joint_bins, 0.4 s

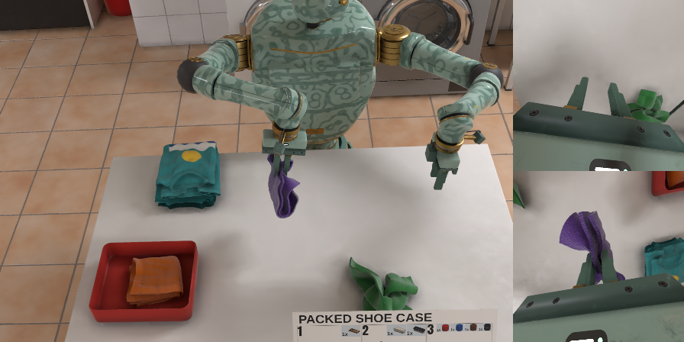R joints 130 20 -102 87 -114 114 25, 563 -105 215, 14 -15 -98, 2 -99 15, 12. L joints 108 51 -77 86 141 -128 -6, 571 306 174, 0 -10 -100, 100 2 0, 37. Torso joints 208. Base. Camera 1797 -50 1455, -71 -7 -71, -2 100 -8

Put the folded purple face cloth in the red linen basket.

128 128 128 128 128 128 128 16 128 128 128 128 128 128 128 85 128 140 36 129
